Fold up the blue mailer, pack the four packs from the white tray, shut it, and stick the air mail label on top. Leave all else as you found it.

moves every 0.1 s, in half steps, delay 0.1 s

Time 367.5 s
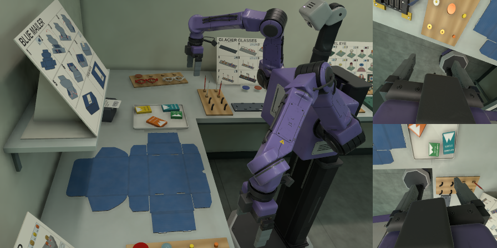C533 R521644591500600500471500596094e593572551 L556665381500600500471500596094e599583448

hold
R500494500 L500494500
R500480500e500482500 L500480500e500482500
R500462500e500464500 L500462500e500464500
R502448501e500450500 L500446500e500450500
R502446501e500448500 L500444500e500448500
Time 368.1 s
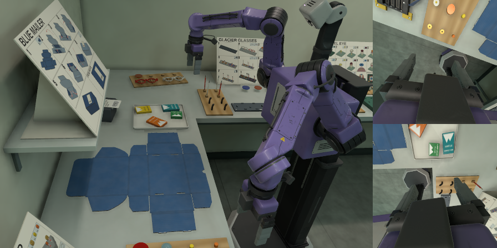C533 R521641591500600500471500596094e593569551 L556662381500600500471500596094e599580449

R502454501e500450500 L500452500e498450499
R500470500e498464499 L500472500e498464499
hold
hold
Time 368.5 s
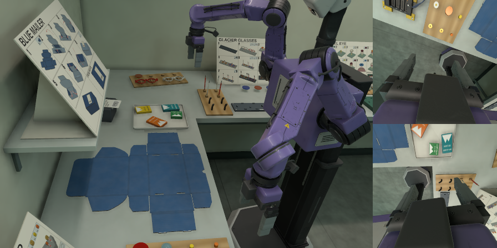C533 R521633591500600500471500596094e593560551 L556653381500600500471500596094e599572448

hold
hold
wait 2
L500502503501500498500
L502510507504498495500e507498485
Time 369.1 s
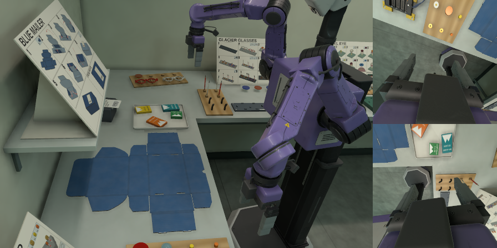C533 R521633591500600500471500596094e593560550 L556653381500600500471500596094e599571448

L503520512506498492500e514494468
L503530520510496490500e522492451
L501538528513496487500e529494436
L501544544515496484500e534498426
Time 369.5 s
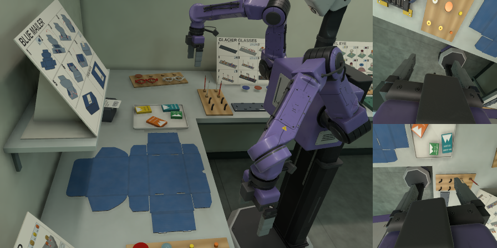C533 R521633591500600500471500596094e593560550 L556656383504600503470498595094e601570444

L502548562515496481500e543500417
L507548583516496479500e549506414
L510544601514496478500e551512411
L512534615510498480500e554518413
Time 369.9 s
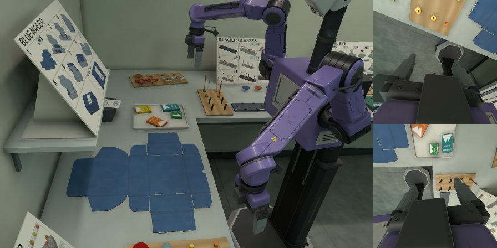C533 R521633591500600500471500596094e593560550 L557665393515598513467493594094e608570431

L510516619503502487500e557522415
L502496612495504496500e558526421
L493478601490506507500e557532425
L487466586487506517500e555536431
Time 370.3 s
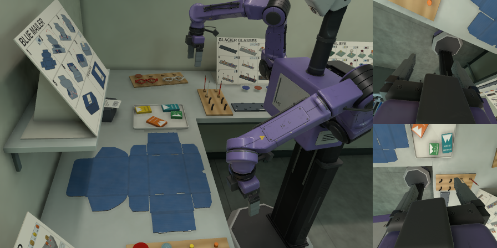C533 R521633591500600500471500596094e593560550 L559669413524596515466493594094e617574416

L485460572485506523500e549538439
L486458557485504526500e543538447
L489460544488502526500e536534457
L490464533490500523500e528530466
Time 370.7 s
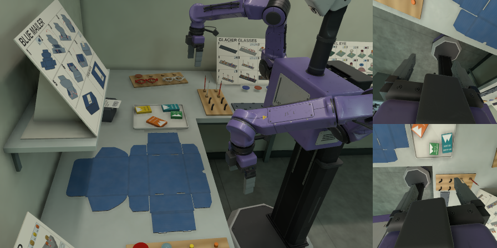C533 R521633591500600500471500596094e593560550 L556662427513599505470499596094e626580405

L491472521494500518500e520522477
L493484512496500512500e511514489
hold
hold
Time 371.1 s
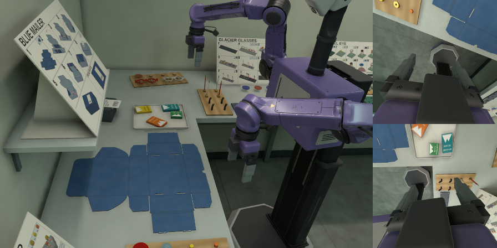C533 R521633591500600500471500596094e593560550 L555657431501600500471500596094e630584401

hold
hold
R501504498500500497500
R506518495499502492500e491496511
R515540491499502482500e483494522
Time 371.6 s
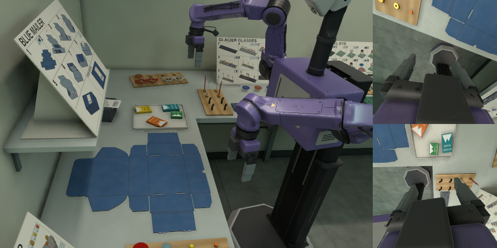C533 R521633591501600500471500596094e593560550 L555657432500600500471500596094e631584400

R523566483500502470500e474494538
R535586474503502460500e463496552
R545598464505500454500e454500566
R550600455509496452500e446504580
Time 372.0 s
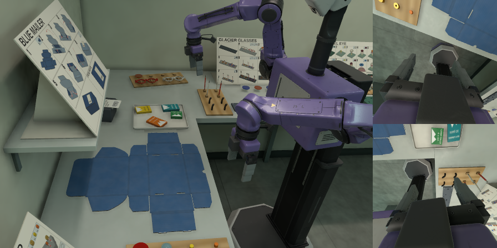C533 R526645587519598500473505596094e588559556 L555657432500600500471500596094e631584400

R551596446513490454500e441510591
R548586438514486463500e439518599
R538574431514482475500e440526608
R523560424511480489500e444536613
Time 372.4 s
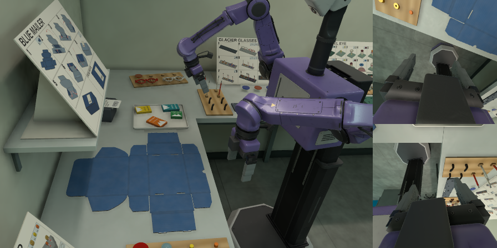C533 R535662578545589510469505595094e578561571 L555657432500600500471500596094e631584400

R504542420508480506500e449544615
R485522415501484521500e458552614
R469502413494492534500e469556610
R456484416488500541500e476558603
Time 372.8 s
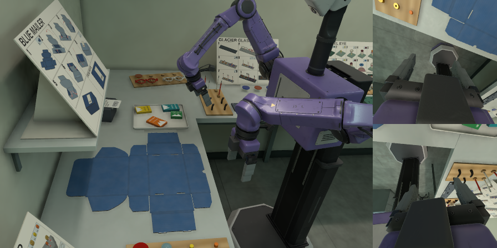C533 R535669564540590519458500591094e569568590 L555657432500600500471500596094e631584400

R447470424485508546500e484558593
R443458436480514545500e491556584
R445452450480518543500e496550570
R452454463480518535500e500542556
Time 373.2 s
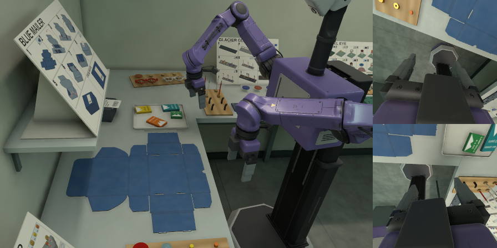C533 R526663551515598509463497593094e565578606 L555657432500600500471500596094e631584400

R463462476485514526500e502530540
R478476486491510515500e502520524
R489488494
R497496498498502503500
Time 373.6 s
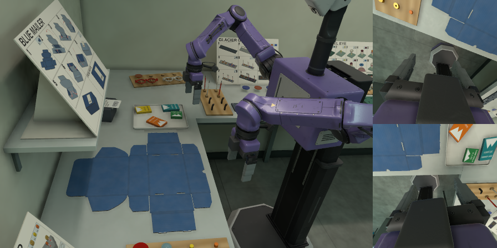C533 R520657547501600501471500596094e565584614 L555657432500600500471500596094e631584400

hold
hold
hold
B505500496
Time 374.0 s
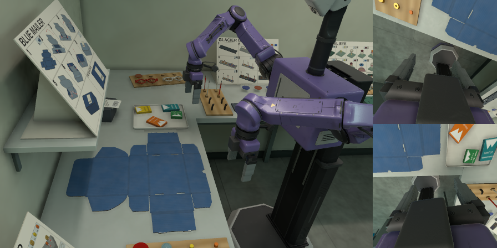C533 R520657546500600500471500596094e565584615 L555657432500600500471500596094e631584400

B518500485
B534499471
R489506501 B545498461
B548498459
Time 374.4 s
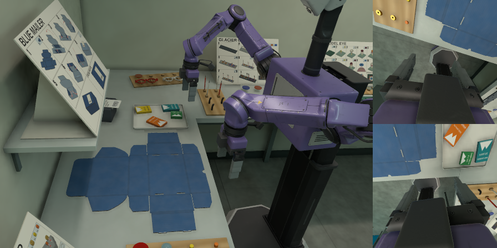C533 R514656551499600500477500597094e562584616 L542656434499600500476500597094e619584399

R495504504 B544499464
B532499474
B515500487
R512494497
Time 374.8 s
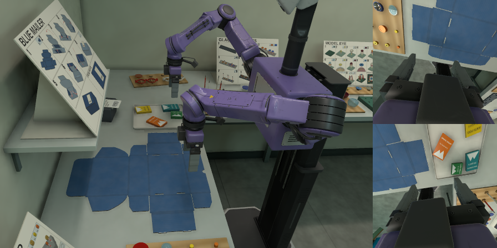C533 R499658560501600500486500599094e556584620 L515658441501600500486500599094e588584398

hold
hold
hold
hold
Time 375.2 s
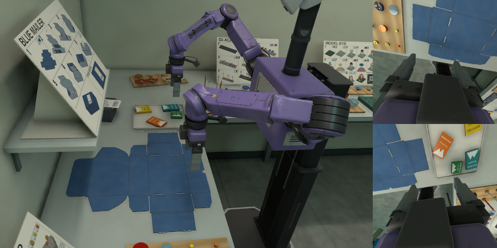C533 R500657559500600500486500599094e555584620 L517657441500600500485500599094e587584398

hold
hold
hold
hold
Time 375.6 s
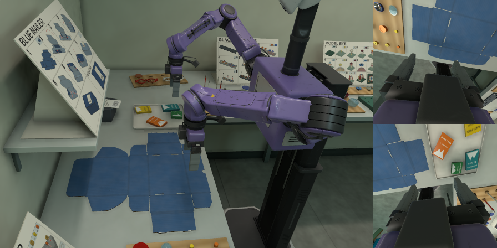C533 R500657560500600500486500599094e555584620 L517657441500600500485500599094e587584398

hold
R479526459 L473526489
R460550414500500500484 L450550477500500500484
R444570379e407502388 L430570466
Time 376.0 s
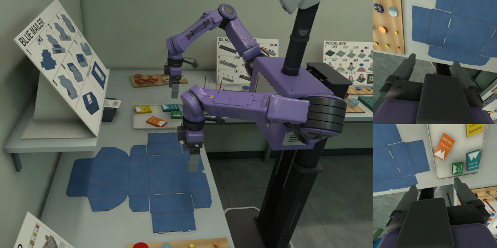C533 R499659557500600500486500599094e554584619 L515659440500600500485500599094e586584398

R436576367500500500474e406520380 L422578463500500500474
R437576368e413534377 L423578466
R442576372497500500484e422546375 L426574468499502502484
R443574373e432556375 L428572470
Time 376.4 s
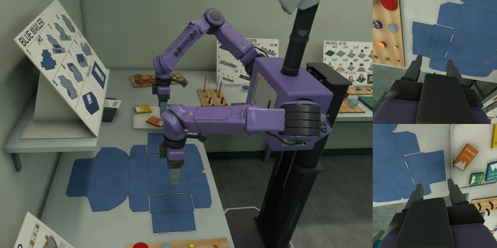C533 R487672534501600501486499599049e538586598 L502672434501600500486500599049e576590401

R442576372498500503484e442568372 L427574467500502503484
R440576368e454580369 L426576466
R439576370498500503484e467594366 L424576464502500501484
R442572375e481604367 L429572468
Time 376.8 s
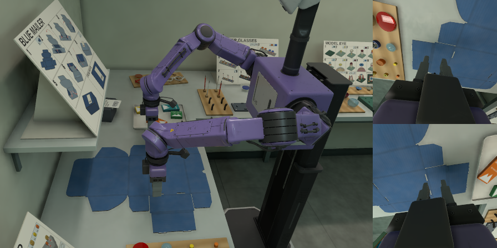C533 R477685512501600501486499599017e527597575 L489685428501600500487500599017e565598405

R450566388499500502485e497612372 L435566473499500502485
R465554420 L456554481
R483540454 L473540489
R492520481
